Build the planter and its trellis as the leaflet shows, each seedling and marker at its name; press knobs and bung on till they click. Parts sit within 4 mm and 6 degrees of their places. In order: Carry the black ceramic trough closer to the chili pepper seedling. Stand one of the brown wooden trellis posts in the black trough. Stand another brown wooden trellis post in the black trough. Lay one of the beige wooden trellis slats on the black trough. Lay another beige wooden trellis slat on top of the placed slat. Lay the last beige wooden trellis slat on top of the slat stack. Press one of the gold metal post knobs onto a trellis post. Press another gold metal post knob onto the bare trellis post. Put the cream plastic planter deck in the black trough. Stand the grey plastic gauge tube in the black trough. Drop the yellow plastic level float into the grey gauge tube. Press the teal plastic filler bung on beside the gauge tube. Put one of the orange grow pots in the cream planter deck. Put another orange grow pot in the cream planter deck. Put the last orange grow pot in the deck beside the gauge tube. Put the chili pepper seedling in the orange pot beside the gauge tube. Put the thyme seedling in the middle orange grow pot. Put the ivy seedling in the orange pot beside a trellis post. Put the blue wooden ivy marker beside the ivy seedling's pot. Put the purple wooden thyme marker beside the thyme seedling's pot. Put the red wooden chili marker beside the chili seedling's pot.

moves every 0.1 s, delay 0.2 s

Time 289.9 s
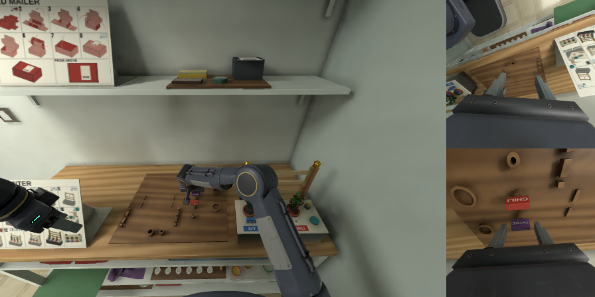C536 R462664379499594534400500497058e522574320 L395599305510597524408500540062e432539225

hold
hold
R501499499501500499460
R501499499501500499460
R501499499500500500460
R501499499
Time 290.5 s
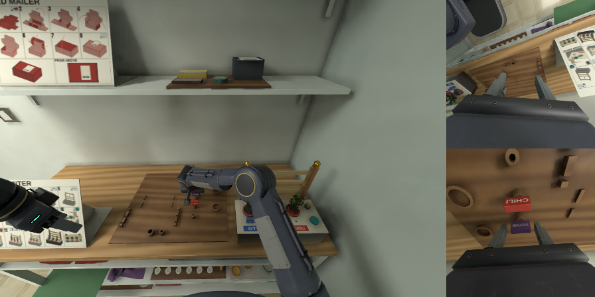C536 R462666380499594534400500497058e521575321 L395599305510597524408500540062e432539225

R501499499500500500460
R501499499500500500460
hold
hold
R501493499
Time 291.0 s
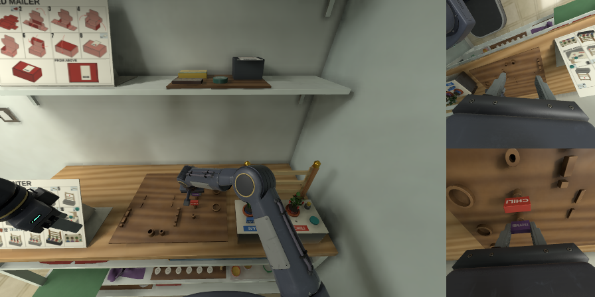C536 R462666380499594534400500497039e521575321 L395599305511597524408500540062e432539225

R501482499
R502474498
R504472496
R511475489499500500500
R519475482498499500500
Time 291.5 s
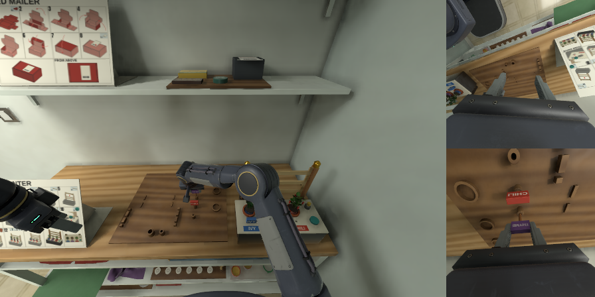C536 R463658380499594534400500498039e522572320 L395599305511597524408500540062e432539225

R529474472497499500500
R537473465496499499500
R542475459495500499500e541468479
R545477455495500499500
R546481454495500499500
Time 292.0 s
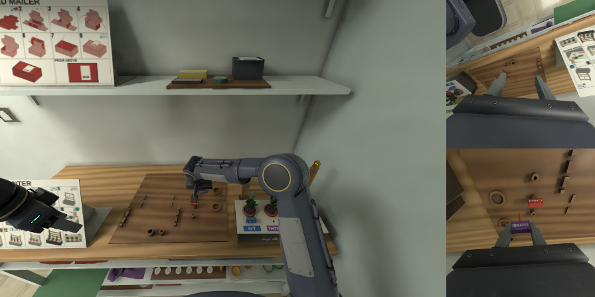C536 R475645368499595530400501496039e534559313 L395599305511597524408500540062e432539225

R546484453495500499500
R547485452495500500500
R548486452495500500500
R549487456496500500500
R551488459497501500500
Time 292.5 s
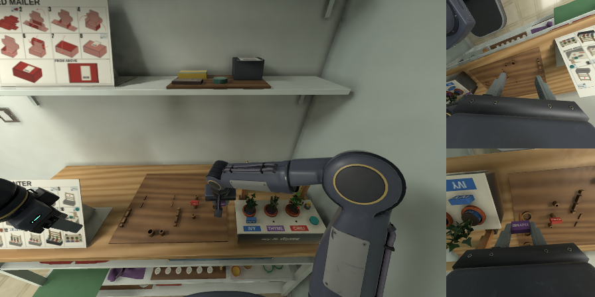C536 R499636344499597523400500496039e557544296 L395599305511597524408500540062e432539226

R555492467499501500500
R561497476501501499500
R562503490504501499500
R561508502506501500500
R552509510507501500500
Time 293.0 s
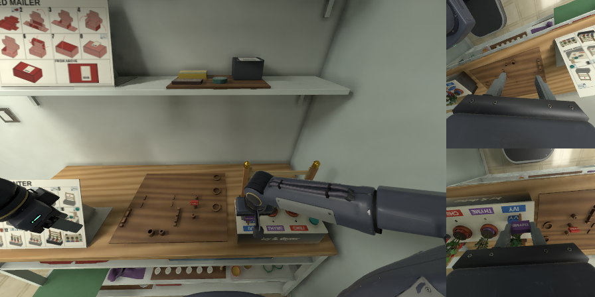C536 R527633329500598522400501497039e575538270 L395599305511597524408500540062e432539226

R544509514507501500500
R533507514506500499500
R523505511505500500500
R513502506
R506500502
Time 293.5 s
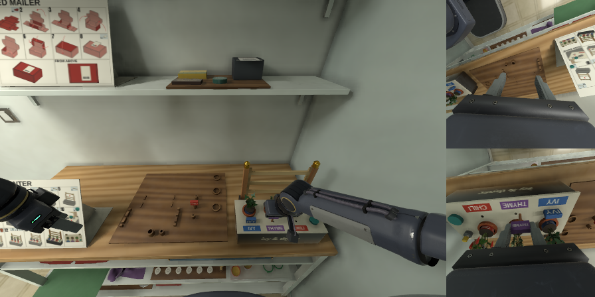C536 R550637334499595532400500497039e579538257 L395599305510597524408500540062e432539226

hold
hold
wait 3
R499501500
hold
hold
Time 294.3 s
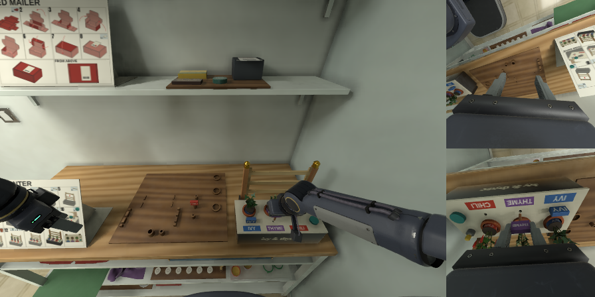C536 R552637335499594534400500498039e579538257 L395599305510597524408500540062e432539226

hold
R500499499
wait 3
R500501500
R500503500
R500505499
R501506499
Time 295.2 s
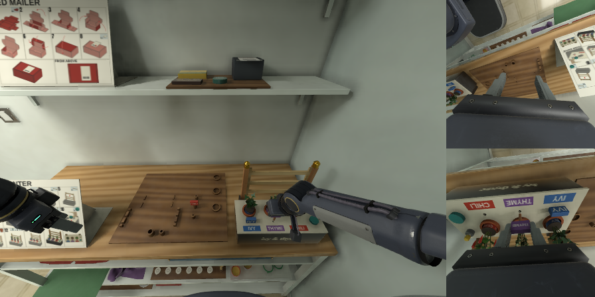C536 R552638336499594534400500498039e579538258 L395599305510597524408500540062e432539226

R500506499
R500506499
R500506499
R501506500
R500506500
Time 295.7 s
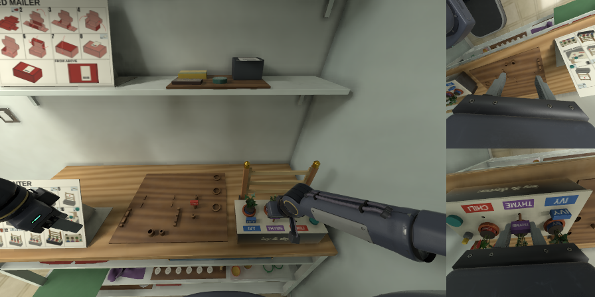C536 R552641336499594534400500498039e579538260 L395599305510597524408500540062e432539226

R500505500
R500505499
R500506499
R500506499
R500506499
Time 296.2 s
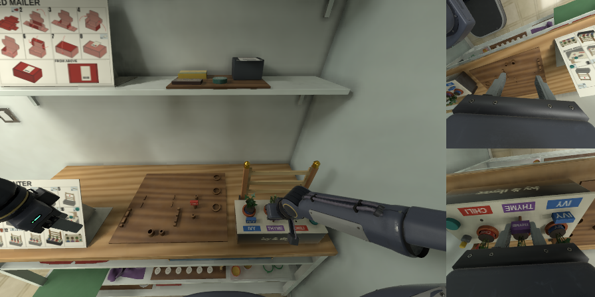C536 R552644336499594534400500498039e579538263 L395599305510597524408500540062e432539226

R500505499
R500505499
R500506500
R500505500
hold
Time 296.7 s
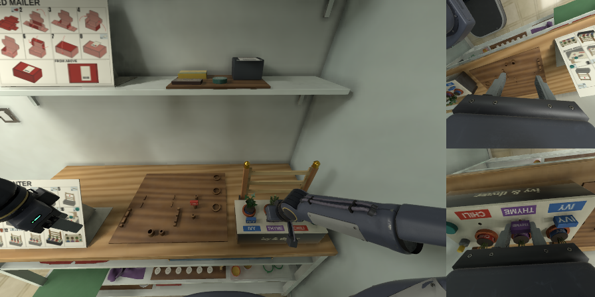C536 R552647336499594534400500498039e579538265 L395599305510597524408500540062e432539226

hold
R500500499500500500519
hold
hold
hold
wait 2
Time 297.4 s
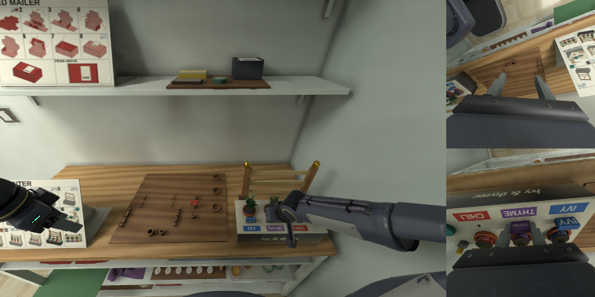C536 R552648336499594534400500498045e579538266 L395599305510597524408500540062e432539226

R500498499
R501489496
R500479492
R497475490
R492477490499500500500
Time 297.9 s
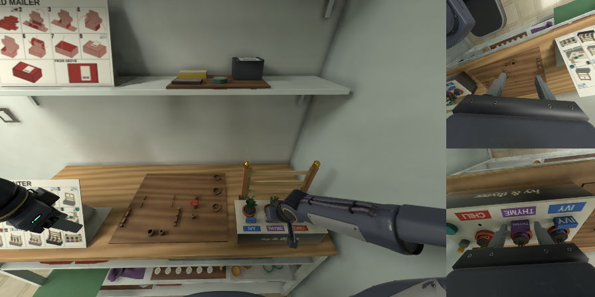C536 R552646335499594534400500498058e579538264 L395599305510597524408500540062e432539226

R481481491497501500500
R468486491496502500500
R453492493495502500500
R443497496494501501500
R438503502494500501500
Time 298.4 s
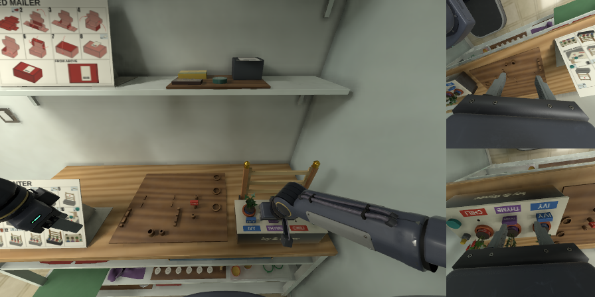C536 R542636330500595530400500500058e579538257 L395599305510597524408500540062e432539226

R437507508496499501500
R439510516498499501500
R440511522499499501500
R444512527501499501500e462516550
R447513531502499500500
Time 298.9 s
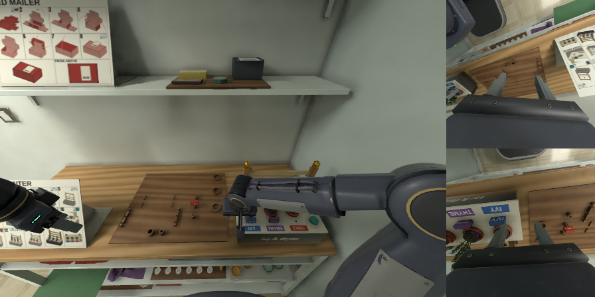C536 R510639334500597523400500499058e569539282 L395599305510597524408500540062e432539226

R447515533503499500500
R448516533505499500500
R450516533506499501500
R454515531505499501500
R460513527505499500500
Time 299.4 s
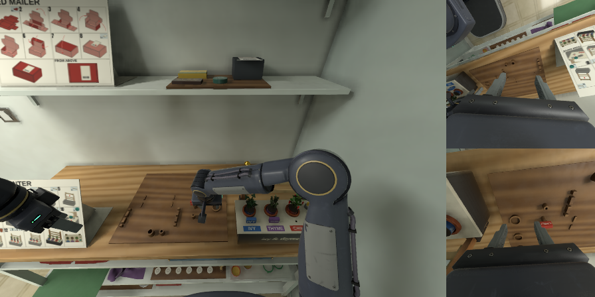C536 R482646349500596527400501498058e546549304 L395599305510597524408500540062e432539226

R468510522505500500500
R477507516504500501500
R485504512503500501500
R494501506
R499499502
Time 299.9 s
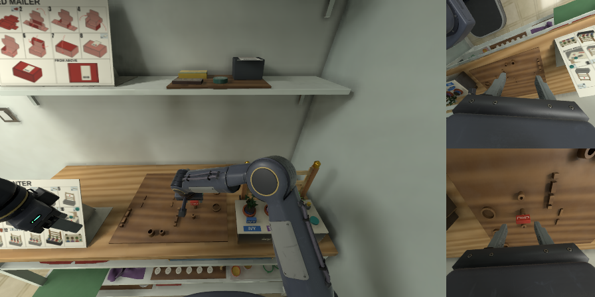C536 R464653360500594533400501498058e527560311 L395599305510597524408500540062e432539225

hold
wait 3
R502499499
hold
hold
hold
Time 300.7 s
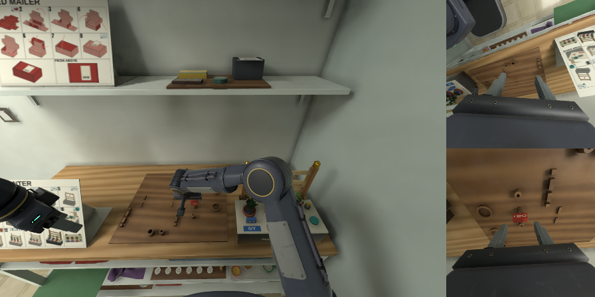C536 R463653362499594534400500498058e526561312 L395599305511597524408500540062e432539226

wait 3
R501509502
R501519506500499500500e497512510
R502526509
R502525509
R501519506
